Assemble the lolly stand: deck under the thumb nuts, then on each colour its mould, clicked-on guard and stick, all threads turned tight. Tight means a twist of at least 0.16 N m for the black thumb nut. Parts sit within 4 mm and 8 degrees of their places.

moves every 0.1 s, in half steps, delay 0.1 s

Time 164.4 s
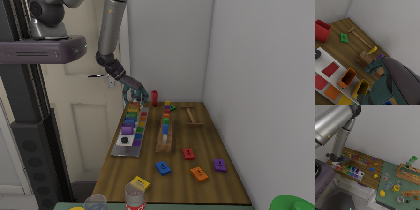C525 R475594463501600497599500512058t515511624i524583626m506583626r490540561l478540555e473463435

R518488551484416493500r500500502e492472533
R514492548484414491500r500500502e492478524
R514494546485414489500r500500502l500500502
R513496544486416486500r500500502
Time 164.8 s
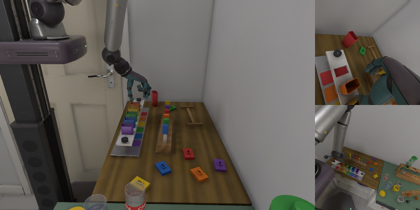C525 R479592472509599488580500560058t515510624i524583626m506583626r490540564l479539558e472456442

R512496542490416485500r500500502
R512498542492416484500
R514498542493414483500
R514498542495414483500
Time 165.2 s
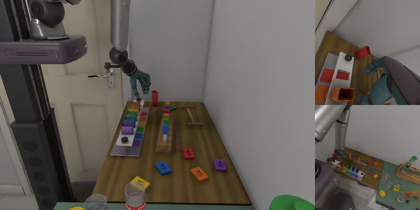C525 R482591480525596490539500592058t515510624i524583626m506583626r490540566l479539559e471454444

R516500545497414482500
R520500550500418483500
R526502567502430484500
R535504585502446489500
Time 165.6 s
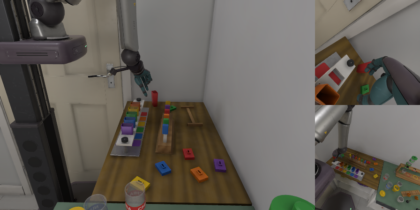C525 R487591491538592507483500598058t515510624i524583626m506583626r490540566l479539559e472456442

R541510606502468493500
R546516617
R537522601
R526524572
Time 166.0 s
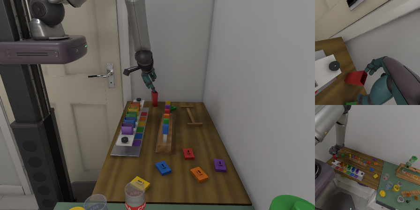C525 R495593509539591512469500595058t515510624i524583626m506583626r490540566l479539559e475460450

R514518535
hold
hold
hold
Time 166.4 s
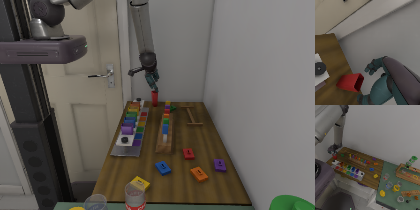C525 R497596516539591512469500595058t515510624i524583626m506583626r490540566l479539559e478465456

hold
hold
R497498497
hold
R497498497
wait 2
R497516497
R497530497
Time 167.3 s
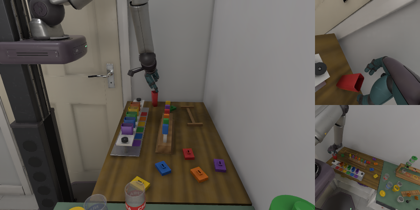C525 R497596515539591513469500595058t515510624i524583626m506583626r490540566l479539559e478465456

R497540497
R499534498
R497524499
R497512499t500506500i500495500m500494500
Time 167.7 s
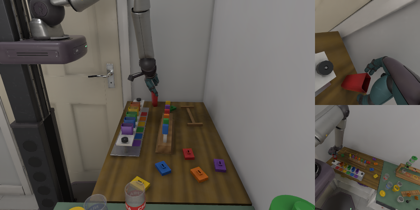C525 R497603515539591513469500595058t515510624i524583626m506583626r490540566l479539559e480470456

Rt500512500i500489500m500488500
Rt500501500i500500499m500499500
Rt500506499i500498499m500498499r500500499
Rt500511498i499496499m500496498r500500497l501501498
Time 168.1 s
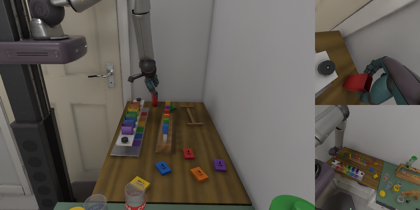C525 R497604515539591513469500595047t515516624i524578625m506578626r490540566l479539559e480472457

Rt501516497i499491499m500491498l501500497
Rt501513498r500500497l501500497
Rr500500497l500500497
R497496497t501513498r500500497
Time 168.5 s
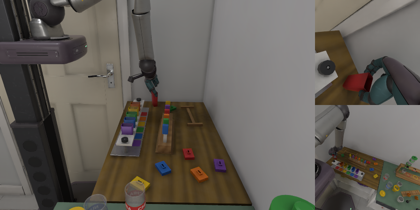C525 R497604515539591513469500595041t515520624i523576625m507576625r490540562l479539556e480472457

R496476495r500500497l500501498
R492452490r500500497l500501498e485458484
R481422473
R462406453501502502500r500501498l500501498
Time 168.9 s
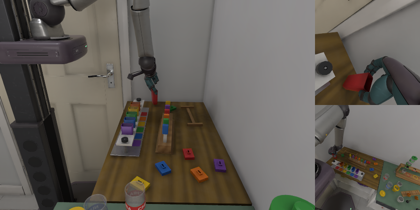C525 R496599514539591512469500595041t515520624i523576625m507576625r491540559l479540553e479469456

R454412443501520502500
R450432444501540502500e455424483
R457458455501560502500r499501499l500501499e465440542
R466472464500570500500e471452584
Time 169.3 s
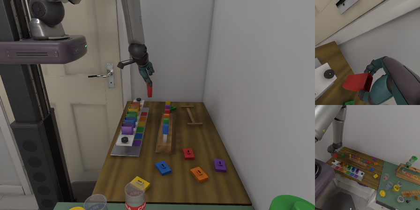C525 R489585505540592507484499599041t515520624i523576625m507576625r491541557l478541552e471453450

R475482469499580498500
R479486469497584499500r500502499
R479488468497588499500
R479490468497588499500
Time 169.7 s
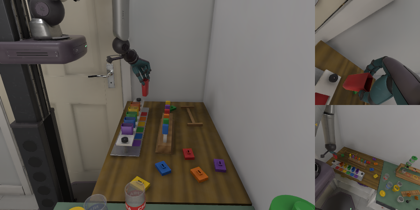C525 R484581499538592488532499595041t515520624i523576625m507576625r490542556l478542551e467446464

R477494468497588499500
R477498468500588500500
R478502470500588500500
R478508470500588500500e490514556
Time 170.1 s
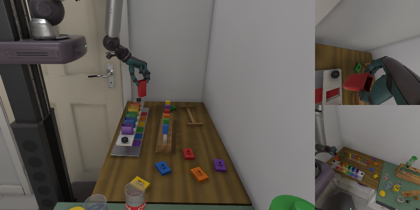C525 R480580492526592470576500565041t515520624i523576625m507576625r490543556l478542551e463446479

R478518472500588500500
R480528476500586500500
R486536482500576500500
R492540490500560500500
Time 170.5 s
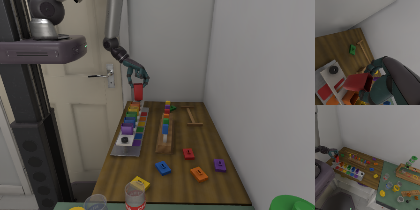C525 R476584487507591460599500517041t515520624i523576625m507576625r490543556l478542551e462449488

R494530496500538500500
R497516497
R497504499500506500500
hold
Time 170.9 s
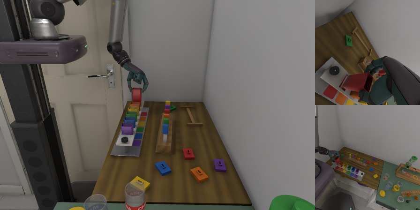C525 R475589486498591460600500494041t515520624i523576625m507576625r490543556l478542551e465455491

hold
R497504497502498499500
R495508498503496501500
R496514495
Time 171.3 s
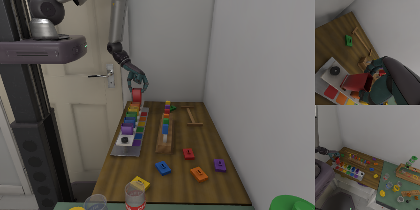C525 R475589486498592460600500495041t515520624i523576625m507576625r490543556l478542551e465455491

R497514497502498499500
R499510498
hold
hold
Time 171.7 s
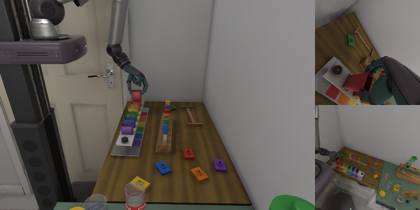C525 R475591486498592461600500496041t515520624i523576625m507576625r490543556l478542551e466458492

R497500497
hold
R497502497
R499512498
R499526498
R499540498
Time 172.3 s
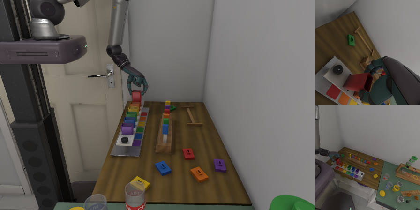C525 R475593486498592461600500496041t515520624i523576625m507576625r490543556l478542551e467459492

R497546499
R497542499
R497532499
R499518498
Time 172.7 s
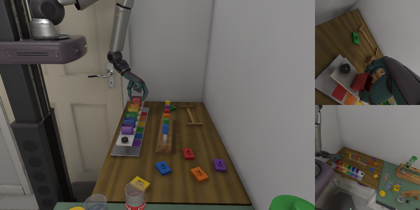C525 R475601486498592461600500496041t515520624i523576625m507576625r490543556l478542551e469467495

R497508497
hold
hold
R499498498t500510498i500495499m499495499
Rt500503500i500498500m500498500
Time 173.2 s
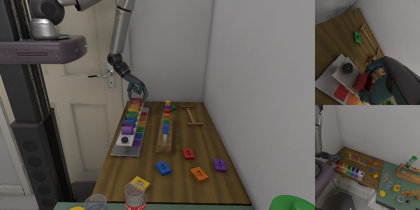C525 R475602486498592461600500496042t515519624i524576625m506576625r490543556l478542551e470469496

R499496498t500499500i500501500m500501500
R499492498t500497500i500503500m500503500
R497476499t500496500i500505500m500505500
R502458499502498499500t501500500i500501500m500501500
R524450506509482501500t500491500i500508500m500508500r500498504l501498502
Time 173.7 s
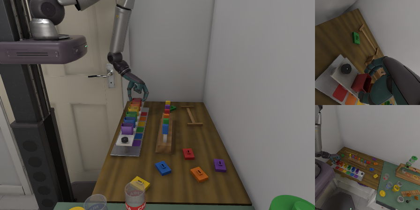C525 R475600486499592461600500496049t515516624i524580625m506580625r490543556l478542551e470468495

R553454516520464501500i500506500m500506500r500499503l501497503e499438436
R577472521529446504500r500498507l500498505e513452402
R590490527535434508500e527472371
R594504528539426513500m500501500r500500504l500500503
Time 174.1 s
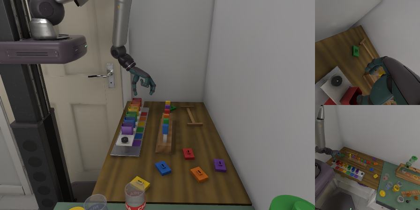C525 R485593490505596473598500519062t515508624i524586625m506586625r490541561l478539555e469458486

R599514528538424515500r500500502
R608526529532434515500r500500502l501500502
R615542530522448513500
R613564531514468508500r500500502l500500502
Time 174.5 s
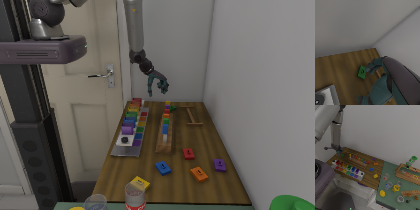C525 R504597497502600495581501559063t515508624i524586625m506586625r490541565l479539558e475459458

R600580530
R567580523l500500501
R536568516
R512544508
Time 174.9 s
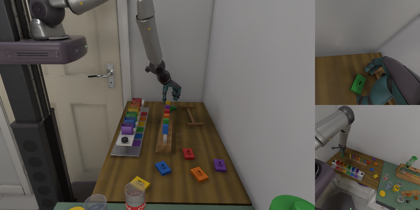C525 R520612502500600500574500567064t515508624i524586625m506586625r490541566l478539559e482480449

hold
hold
hold
hold
hold
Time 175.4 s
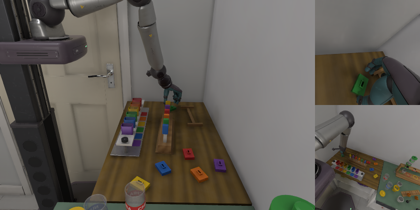C525 R521614503500600500575500567064t515508624i524586625m506586625r490541566l479539560e483483449

R499510498
R499522496501500502500
R499530496
R499528496
R499518498
